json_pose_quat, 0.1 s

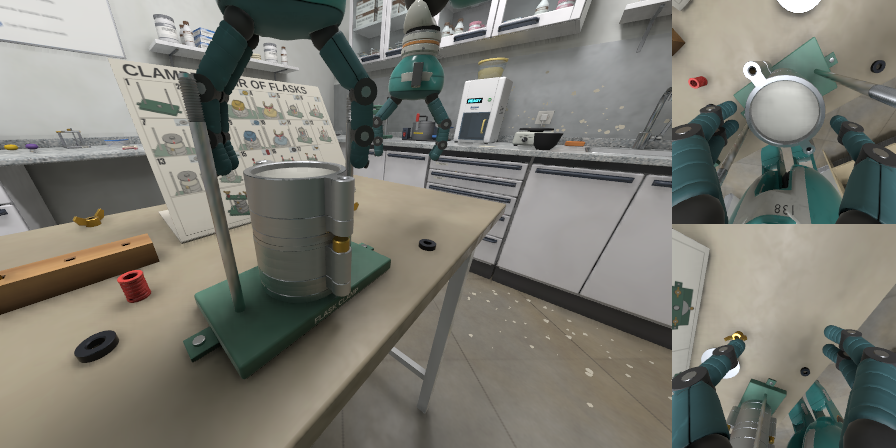R 501 -404 127, 1 1 -100, -74 -68 -2, 88, tips 0 -53 145, 12 52 147, -12 52 147. L 384 -127 149, 1 0 -100, -38 -92 0, 104, tips 0 61 145, 12 -59 147, -12 -60 147. Base. Head -32 24. Camera 184 -48 174, 78 -48 -41, -52 -85 0
{"right": {"position": [0.501, -0.404, 0.127], "rotation": [0.006, -0.916, 0.402, -0.005], "gripper": 0.088, "thumb": [0.000, -0.053, 0.145], "index": [0.012, 0.052, 0.147], "middle": [-0.012, 0.052, 0.147]}, "left": {"position": [0.384, -0.127, 0.149], "rotation": [0.000, 0.981, -0.194, 0.004], "gripper": 0.104, "thumb": [0.000, 0.061, 0.145], "index": [0.012, -0.059, 0.147], "middle": [-0.012, -0.060, 0.147]}, "base": [0.000, 0.000, 0.000], "head": [-0.552, 0.422]}

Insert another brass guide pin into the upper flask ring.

{"right": {"gripper": 0.087, "thumb": [0.000, -0.053, 0.146], "index": [0.012, 0.051, 0.147]}, "left": {"position": [0.384, -0.127, 0.161], "rotation": [0.000, 0.981, -0.194, 0.003], "thumb": [0.000, 0.062, 0.145]}}
